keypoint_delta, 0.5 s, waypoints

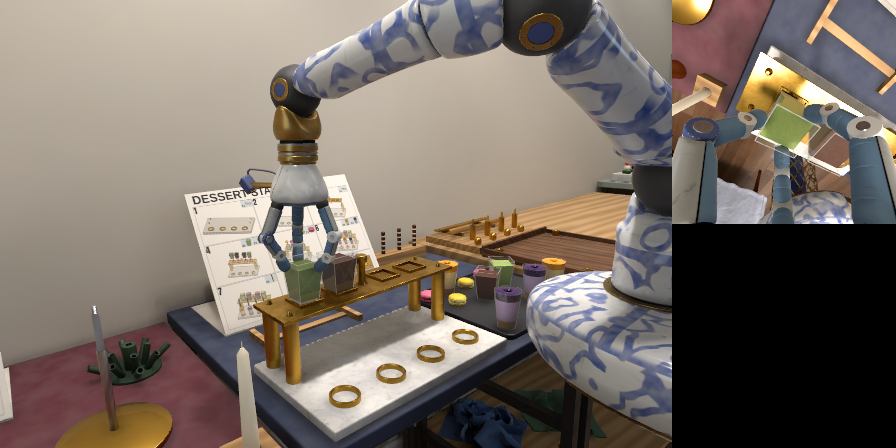R -63 206 674, -3 100 -3, 79 4 61, 46, tips 0 -28 145, 29 14 146, -29 14 146. Base. Camera 399, -1 22 98, 100 4 0

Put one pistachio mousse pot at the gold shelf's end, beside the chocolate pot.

R500506500511501509488499491i499500500m501500500 B500500500
